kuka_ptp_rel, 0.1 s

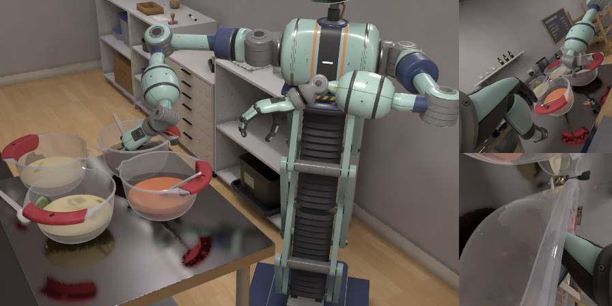R joints 75 95 -106 120 36 -95 64, 261 -614 72, -63 -39 -67, 66 -73 -19, 8, tips 17 31 107, 18 62 108, 6 45 63, -10 43 56. L joints 90 20 -85 115 63 -44 34, 430 -161 270, 11 -32 -94, -29 90 -34, 59, tips 15 -10 124, 21 -84 126, 4 -84 125, -13 -84 122. Torso joints 507. Camera 1859 98 988, -86 -20 -47, -23 97 1

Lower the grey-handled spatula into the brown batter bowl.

R: PTP_REL {A1 -0.11, A2 -0.16, A3 -0.08, A4 -0.14, A5 -0.03, A6 0.09, A7 0.15}
R: GRIP(0.0)
L: PTP_REL {A1 -0.01, A2 0.01, A3 -0.01, A4 -0.04, A5 0.04, A6 0.03, A7 -0.05}
L: GRIP(59.1)
